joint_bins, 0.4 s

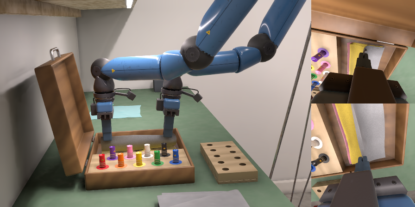R joints -49 26 63 -2 -82 12, 440 183 72, 10 7 -99, 60 -80 0, 3. L joints 9 30 57 0 -87 27, 601 304 72, 0 0 -100, 60 -80 -1, 3. Torso joints 801. Base. Camera -195 1216 449, 54 -82 -22, -84 -54 -4

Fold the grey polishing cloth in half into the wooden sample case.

119 135 104 127 145 137 13 136 124 122 128 139 121 11 128 128 128 128
